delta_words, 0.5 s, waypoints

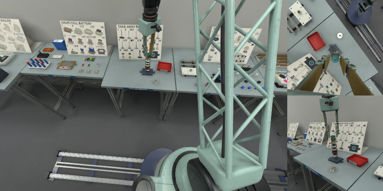R 37 568 756, 0 100 0, -77 0 -64, 44. Camera 788, 0 85 53, 100 0 0

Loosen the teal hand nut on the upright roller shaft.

R down 1 cw 47
